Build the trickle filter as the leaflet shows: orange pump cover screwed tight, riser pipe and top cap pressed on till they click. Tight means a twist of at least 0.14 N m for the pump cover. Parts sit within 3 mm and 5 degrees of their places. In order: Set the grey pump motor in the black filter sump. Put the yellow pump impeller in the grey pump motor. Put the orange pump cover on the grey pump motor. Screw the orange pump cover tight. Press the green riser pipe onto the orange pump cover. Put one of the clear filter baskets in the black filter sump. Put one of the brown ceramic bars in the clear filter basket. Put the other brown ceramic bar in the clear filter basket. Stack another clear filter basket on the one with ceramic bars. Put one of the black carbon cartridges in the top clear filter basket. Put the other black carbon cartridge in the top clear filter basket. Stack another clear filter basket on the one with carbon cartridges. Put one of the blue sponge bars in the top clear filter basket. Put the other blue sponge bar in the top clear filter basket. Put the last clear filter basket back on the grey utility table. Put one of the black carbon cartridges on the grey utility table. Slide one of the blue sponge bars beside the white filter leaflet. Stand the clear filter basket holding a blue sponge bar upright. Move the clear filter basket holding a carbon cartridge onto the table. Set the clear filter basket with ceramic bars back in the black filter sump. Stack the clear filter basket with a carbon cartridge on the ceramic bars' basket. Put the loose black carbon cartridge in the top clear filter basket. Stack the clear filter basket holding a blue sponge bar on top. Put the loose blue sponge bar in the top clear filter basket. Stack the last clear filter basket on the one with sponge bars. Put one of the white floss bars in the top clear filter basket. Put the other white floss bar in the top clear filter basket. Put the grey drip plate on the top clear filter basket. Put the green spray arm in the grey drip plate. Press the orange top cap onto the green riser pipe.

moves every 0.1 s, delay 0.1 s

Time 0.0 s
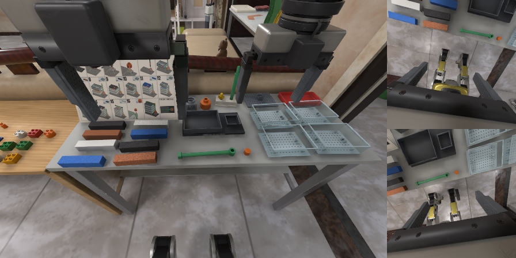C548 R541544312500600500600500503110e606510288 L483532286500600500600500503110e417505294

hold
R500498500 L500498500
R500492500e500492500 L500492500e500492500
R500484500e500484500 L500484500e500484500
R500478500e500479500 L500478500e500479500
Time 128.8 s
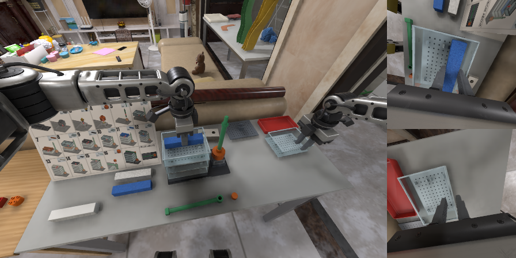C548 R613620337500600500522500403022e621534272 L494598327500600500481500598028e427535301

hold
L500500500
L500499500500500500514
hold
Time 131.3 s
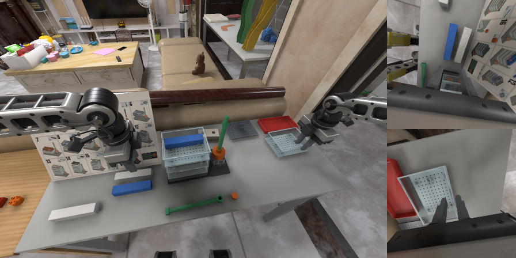C548 R613620337500600500522500403022e621534272 L455600303500600501481499598039e388535275

L483545490
L487542492
L493531495
L497519498
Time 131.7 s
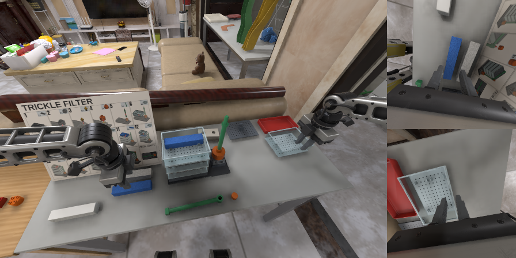C548 R613620337500600500522500403022e621534272 L447619298500600500481500598039e385541269

L499508500
L500502500
hold
hold
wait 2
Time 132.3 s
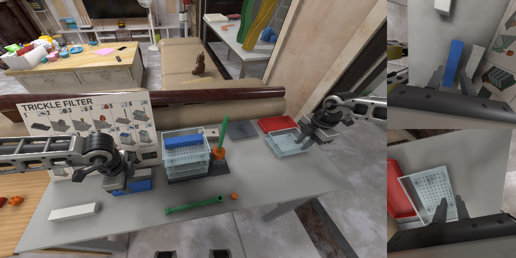C548 R613620337500600500522500403022e621534272 L446624297500600500481500598039e385543269

hold
L500504501
L500509501
L500514500
L501516500
L500513500
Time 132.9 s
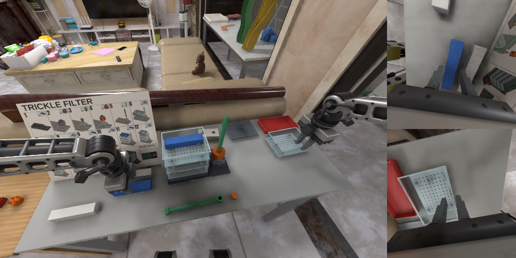C548 R613620337500600500522500403022e621534272 L446627298500600500481500598039e386544269

L500509500
hold
L500501500
hold
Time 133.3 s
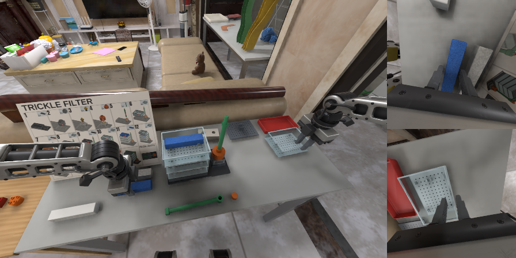C548 R613620337500600500522500403022e621534272 L446631298500600500481500598039e387546270

L500500500500500500461
hold
hold
hold
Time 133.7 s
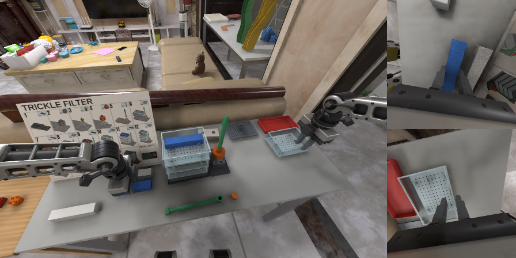C548 R613620337500600500522500403022e621534272 L446631298500600500481500598028e387546270

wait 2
L500494500
L500485500
L502472501e496485500
L504460501
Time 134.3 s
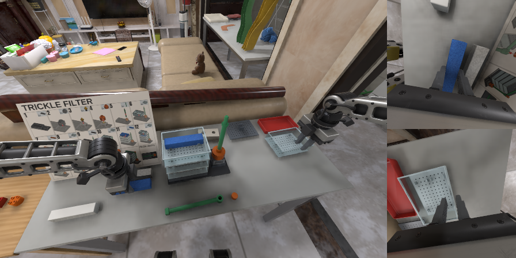C548 R613620337500600500522500403022e621534272 L446627298500600500481500598028e386545269

L508452503
L511449504
L512448504
L514448504
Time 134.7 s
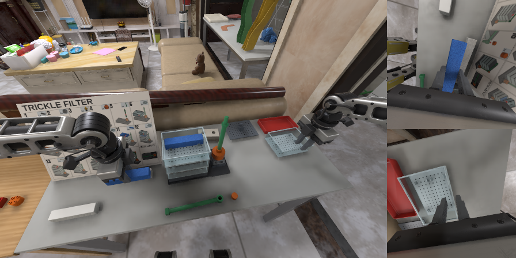C548 R613620337500600500522500403022e621534272 L450606299500600501481499598028e385537270

L519450506
L525454509e517479524
L535464513
L543474515
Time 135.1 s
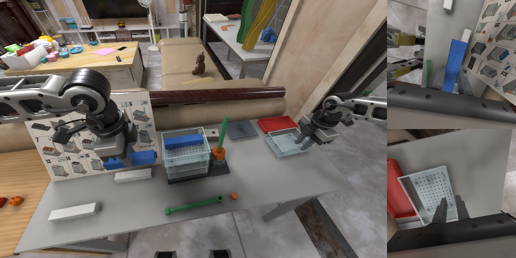C548 R613620337500600500522500403022e621534272 L459585302500600501481499598028e389529277

L549487517
L551495518
L551499518
L548501517
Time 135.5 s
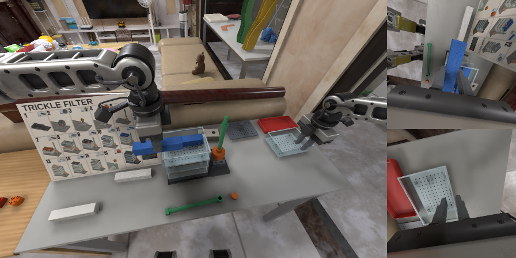C548 R613620337500600500522500403022e621534272 L477580309500600500481500598028e407526293

L540503514
L529506510
L515511506
L505513503
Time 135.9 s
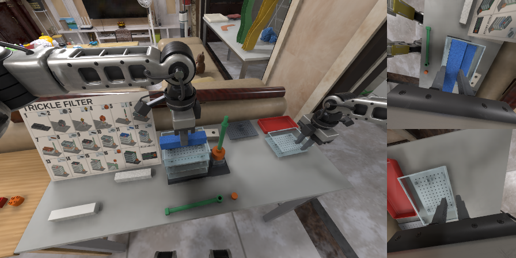C548 R613620337500600500522500403022e621534272 L495582315500600500481500598028e424526301

L500509501
hold
hold
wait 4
L500505500
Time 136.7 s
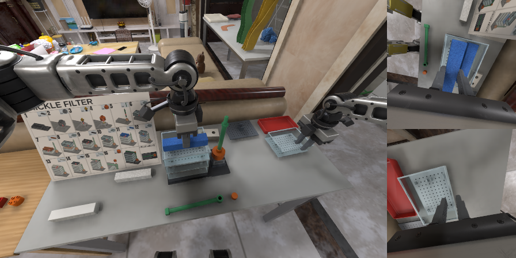C548 R613620337500600500522500403022e621534272 L496585315500600500481500598028e425528301

L500510500e500502500
L500517500e500503500
R500501500 L500521500e501507500
R500505499 L500521500e502511500
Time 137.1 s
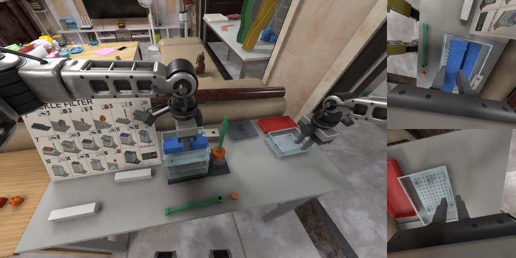C548 R613620337500600500522500403022e621534272 L496590315500600500481500598028e425529301

R501510499 L500517500
R501516499 L500512500
R500519500 L500509500
R500515500 L500508500
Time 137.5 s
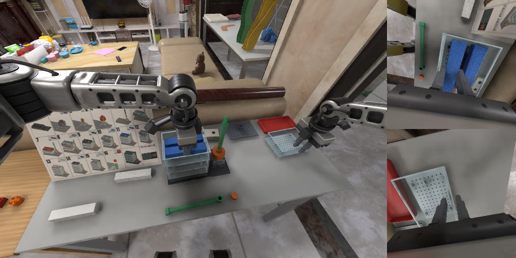C548 R613625336500600500522500403022e620535273 L496597315500600500481500598028e426533301

R500509500 L500507500
R500505500
hold
R500500500
